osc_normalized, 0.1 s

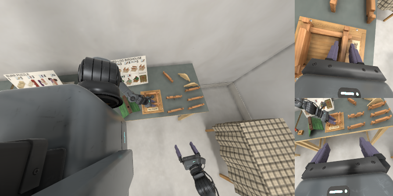R 395 -29 274, -8 81 -58, 100 6 -5, 94. L 266 351 45, 64 0 -77, 0 -100 0, 35. Base. Camera 166 56 984, 4 36 -93, 99 -11 0

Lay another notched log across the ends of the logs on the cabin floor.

[0.000, 0.000, 0.000, 0.000, 0.000, 0.000, -1.00, 0.000, 0.000, 0.094, 0.000, 0.000, 0.000, 0.25, 0.000, 0.000, 0.000]
